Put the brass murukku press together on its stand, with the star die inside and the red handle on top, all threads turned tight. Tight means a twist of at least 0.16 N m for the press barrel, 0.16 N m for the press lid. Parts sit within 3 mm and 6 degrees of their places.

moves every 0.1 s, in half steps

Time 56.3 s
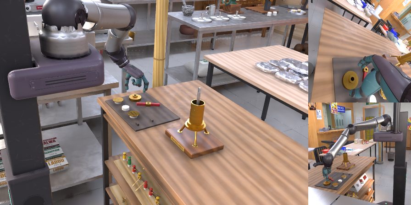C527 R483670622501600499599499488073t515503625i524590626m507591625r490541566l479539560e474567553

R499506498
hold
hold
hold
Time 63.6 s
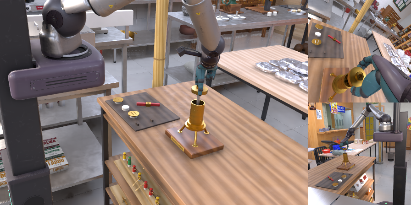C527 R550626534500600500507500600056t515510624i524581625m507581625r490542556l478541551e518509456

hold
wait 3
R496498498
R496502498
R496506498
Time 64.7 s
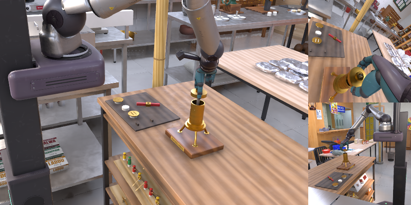C527 R550629534500600500507500600056t515510624i524581625m507581625r490542556l478541551e519512456

R499512498
R497512499
R497514499
R498514501t500519498i500491499m499491498r500501500
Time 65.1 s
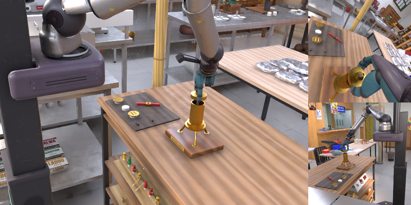C527 R550631534500600500507500600056t515510624i524581625m507581625r490542556l478541551e520514456

R498514501
R498512501
R497512499
R499512498
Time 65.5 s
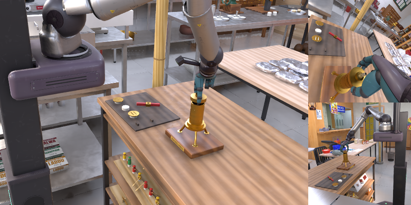C527 R550634534500600500507500600056t515510624i524580625m506581625r490543556l478541551e521516456

R499512498
R499512498
R497514499
R497514499
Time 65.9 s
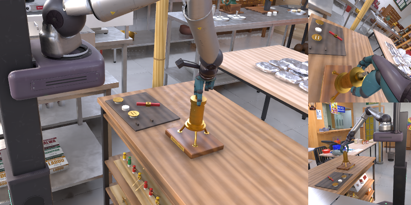C527 R550636534500600500507500600056t515510624i524580625m506581625r490543556l478541551e522518456

R497514499
R497510499
hold
R497502499
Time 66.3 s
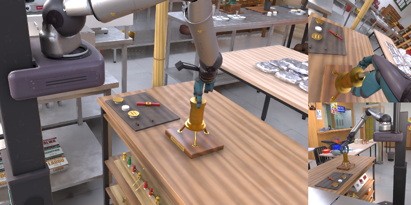C527 R550638534500600500507500600056t514510624i524580625m506581625r490543556l478541551e522520456

hold
hold
R497498499
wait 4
Rt502519498i499491499
R497498499500524500500
R498498501500566500500
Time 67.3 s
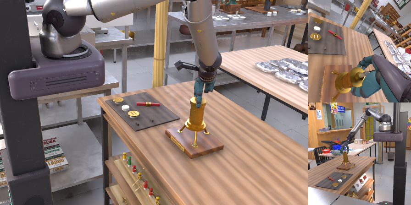C527 R550638534500600500513500599056t514510624i524580625m506581625r490543556l478541551e522520456

R498498501500608500500
R500500500500632500500
R499500498500642500500e502478568
R499500498500646500500
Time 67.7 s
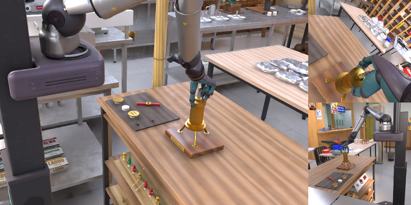C527 R550638534499600501574500567056t514509624i524579625m506580625r490543556l478541551e521515462

R499500498497646499500e511506593
R498500497497646499500
R498500497497646499500t504520499i499493500m500492499
R498500497497646499500e512544592
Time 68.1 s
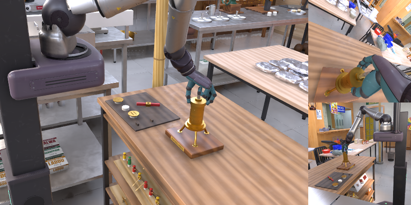C527 R551638534500600501600500492056t514509624i524579625m506580625r490543556l478541551e523516476

R496500498498646501500
R496500498498646501500
R496500498498648501500
R496500498498648501500
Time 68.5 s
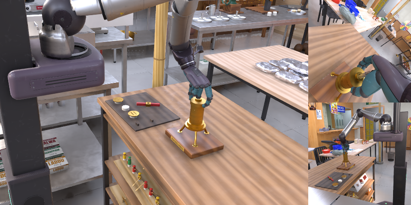C527 R550638533500600501570500429056t515509625i524580626m506580625r490543556l478541551e524525488

R496500498498648501500e510574537
R497500499501646502500
R497502499501646502500
R497502499501646502500
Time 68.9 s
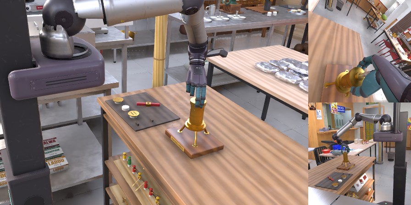C527 R550638533501600501486501401056t515510625i524580626m506581625r490543556l478541551e526535493

R497502499501646502500t502519498i499491499m500491498
R497502499501646502500
R497502499501646502500
R497502499501648502500
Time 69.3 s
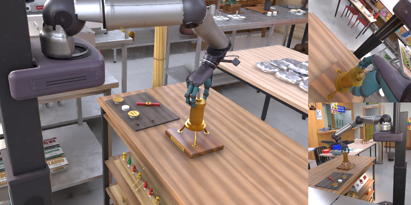C527 R550638533501600500419501441056t516509625i524580626m506580625r490543556l478541551e528544489

R497500499501648502500
R500500500501648502500
R500502500501648502500e501510373
R500502500501648502500e493512357
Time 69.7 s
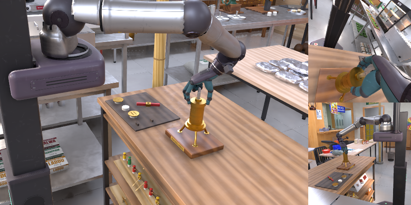C527 R549638534500600500402500519056t515509625i524580626m506580625r490543556l478541551e529547473

R499502498500648500500e482516344
R500500500502648499500
R500500500502648499500
R500500500503648501500
